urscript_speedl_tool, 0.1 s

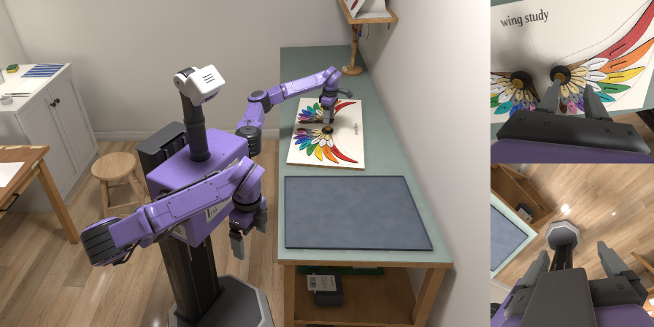R -34 741 674, 0 100 0, -56 0 -83, 94. L 334 922 1579, 1 100 0, -52 0 -86, 45. Base. Camera 1893, -4 59 81, 100 6 0

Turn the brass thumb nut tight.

speedl(in_tool([0.000, 0.000, 0.000, 0.00, 0.00, 0.00]), a=5) # right
rq_move(0) # right
speedl(in_tool([0.065, 0.211, -0.025, 0.00, 0.00, 0.00]), a=5) # left
rq_move(133) # left
set_base([0.000, 0.000, 0.00])
